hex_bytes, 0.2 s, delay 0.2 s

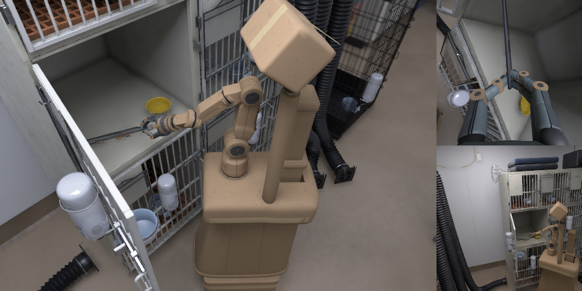R -269 849 883, -83 48 29, -22 -75 62, 0, tips 0 -6 122, 10 6 122, -10 6 123. Camera 1973, 0 73 69, 100 0 0

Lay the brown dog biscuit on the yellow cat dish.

8118DC8016FA80C848FFF80080180C8007F17EF8007F47EE
